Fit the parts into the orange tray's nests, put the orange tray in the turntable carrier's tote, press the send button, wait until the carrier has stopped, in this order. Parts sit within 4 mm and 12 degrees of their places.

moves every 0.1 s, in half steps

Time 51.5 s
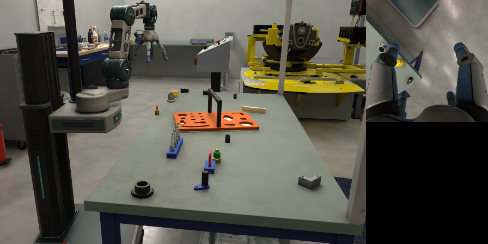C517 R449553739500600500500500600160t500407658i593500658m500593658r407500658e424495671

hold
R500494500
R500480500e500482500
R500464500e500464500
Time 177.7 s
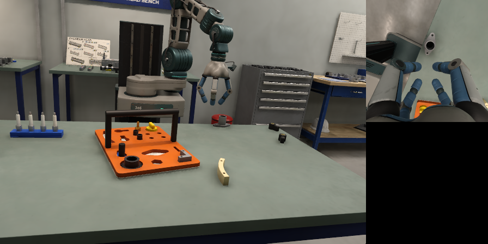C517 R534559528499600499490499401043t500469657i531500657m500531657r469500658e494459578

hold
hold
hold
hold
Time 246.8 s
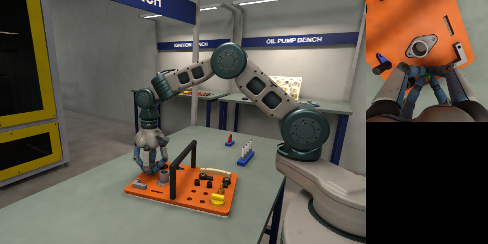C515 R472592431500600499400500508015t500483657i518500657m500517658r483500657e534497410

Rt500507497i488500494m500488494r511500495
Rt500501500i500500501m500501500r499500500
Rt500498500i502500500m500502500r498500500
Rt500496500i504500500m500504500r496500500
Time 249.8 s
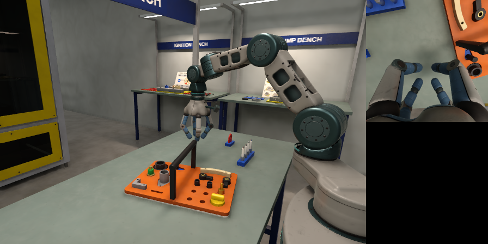C515 R518574478500600503400500493037t500472657i528500658m500528657r472500657e566489426

R575494577502492498500
R575494577502492500500
R576494579502494500500
R576496579504494499500
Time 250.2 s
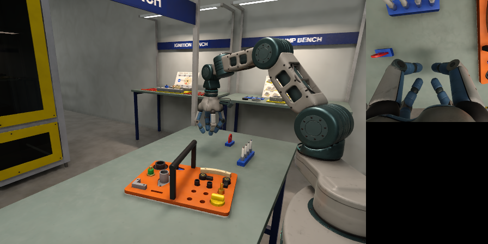C515 R534573494500600504401500487037t500472657i528500658m500528657r472500657e573491433

R575496577504494499500
R575494577502494498500
R575494577502494498500e526534541
R569496573502492498500e524538538
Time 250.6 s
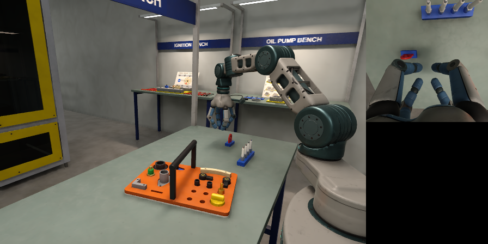C515 R550571510500600505402501482037t500472657i528500658m500528657r472500657e578497441

R565496566504494499500
R548496550502496500500
R530498531502498500500
R515500516502498498500
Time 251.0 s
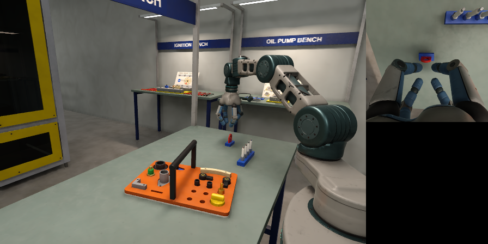C515 R561571521500600506402501479037t500472657i528500658m500528657r472500657e581503448

hold
hold
hold
hold
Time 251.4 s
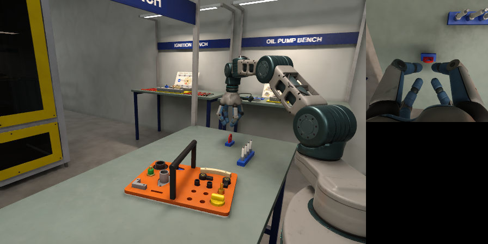C515 R561571522501600507402502478037t500472657i528500658m500528657r472500657e581503448

R502516498500502500500t500501500i497500499m500498499r502500499
R507536497500504500500t500505498i490500496m500490496r509500496
R511552496500506500500t500501500i496500499m500497499r503500499
R511560496500506500500t500506498i490500496m500490496r510500496
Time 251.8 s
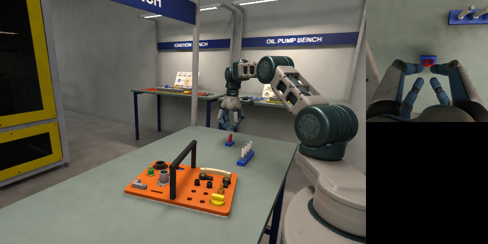C515 R562577521501600507402502481028t500475656i522500655m500522655r477500655e582504448

R507562495t500500501i503500502m500503502r498500502
R502558498t500503499i496500499m500496499r503500499
R502548498t500497502i505500503m500506503r494500503
R500538500t500503499i495500499m500496499r504500499
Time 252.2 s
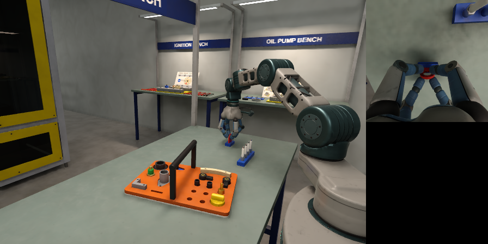C515 R563589520501600507402502482026t500476656i521500656m500521655r478500655e583506449

R500522500t500497501i504500502m500504502r496500502
Rt500499500r498500501
hold
Rt500500501r498500501
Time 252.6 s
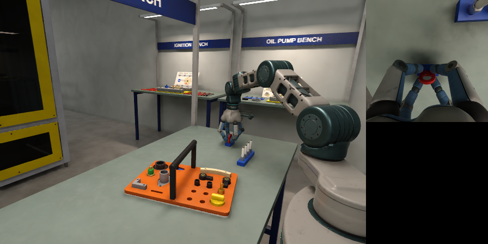C515 R563592521501600507402502482031t500475657i524500657m500524657r476500657e583507450

R500498500500502500500
hold
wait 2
Rt500505500i495500500m500495500r505500500
hold
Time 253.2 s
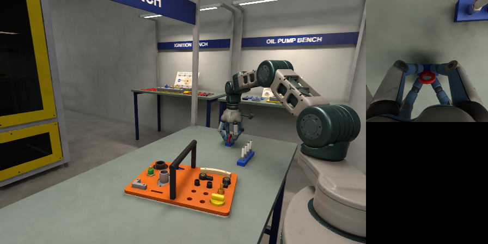C515 R563592521501600507401502483029t500476658i524500658m500524657r475500657e583507450

Rt500505500i495500500
Rt500505500i495500500m500495500r505500500
Rt500505500i495500500m500495500r505500500
Rt500505500i495500500r505500500
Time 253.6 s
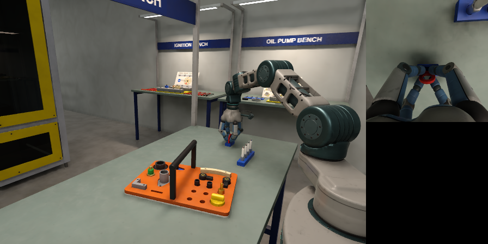C515 R563592521501600507401502483018t500482658i518500658m500519657r481500657e583507450

Rt500506500i495500500m500495500r505500500
Rt500506500i499500500m500495500r501500500
Rt500504498i494500497m500495497r506500497
Rt500508494i485500492m500486492r515500492
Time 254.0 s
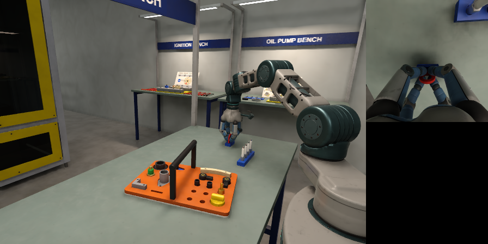C515 R564592521501600507401502483011t500486659i516500658m500516658r483500658e583507450

Rt500513490i477500486m500479486r523500486
Rm500479487
Rt500513493
Rr520500488
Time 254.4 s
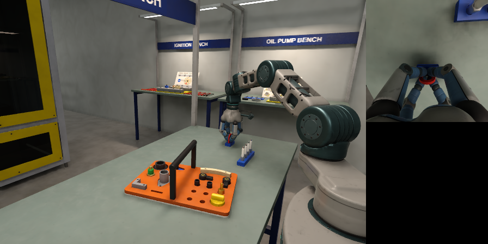C515 R564592521501600507401502483008t500487656i513500657m500514656r486500656e583507450

hold
hold
R500482500
R498460500
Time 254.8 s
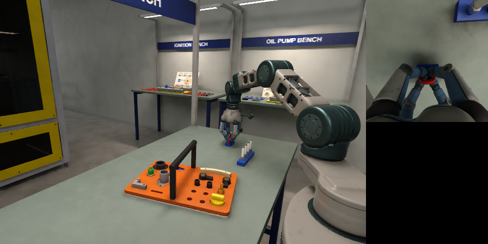C515 R564591521501600507401502483008t500487656i513500657m500514656r486500656e583506449

R498432498
R497412495502500500500e506474481
R488398481509506504500
R476392464515512506500
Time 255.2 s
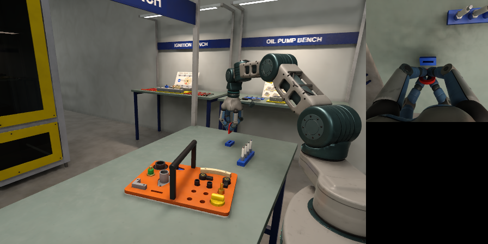C515 R562574519500600510401501484008t500487656i513500657m500514656r486500656e584499444

R462394444517516508500
R452406434515518507500
R443434419508524508500
R432462404502530509500
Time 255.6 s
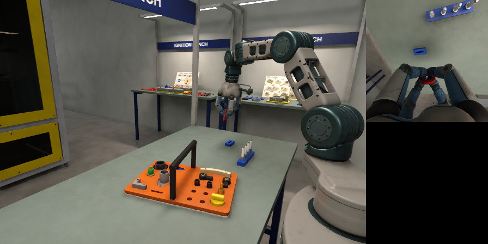C515 R554556509497598521400498496008t500487656i513500657m500514656r486500656e585485428

R423484396496532509500
R423494396492532508500
R425500397492532506500e487486458
R423500396492532506500
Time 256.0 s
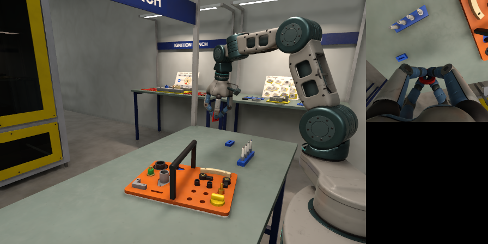C515 R537553485496598520403491522008t500487656i513500657m500514656r486500656e583479416

R425500397492532506500
R423500396492532506500
R423500396490532506500
R423498396490532506500
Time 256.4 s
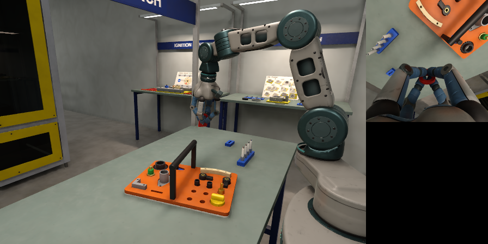C515 R521553463495599516411488544008t500487656i513500657m500514656r486500656e579477408

R425500397492532506500
R423500396492532506500
R425500397493532505500
R425498399493532505500
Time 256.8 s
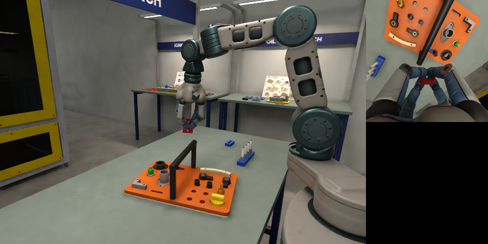C515 R505553441495599513424488564008t500487656i513500657m500514656r486500656e572476403

R423500398493532505500
R425502397491532504500e453510483
R427510399491532502500
R431524406492530500500
